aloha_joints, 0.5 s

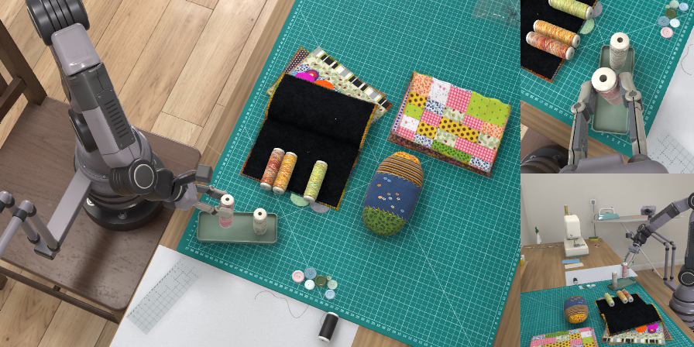R joints 40 -6 134 58 50 -120, 300 -86 115, 62 32 -72, 60 -78 16, 24. Camera 586 -585 1550, -16 37 -92, 92 39 0
[0.704, -0.106, 2.342, 1.010, 0.864, -2.094, 0.26]

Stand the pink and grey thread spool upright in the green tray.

[0.731, 0.001, 2.360, 1.194, 0.901, -2.130, 0.17]
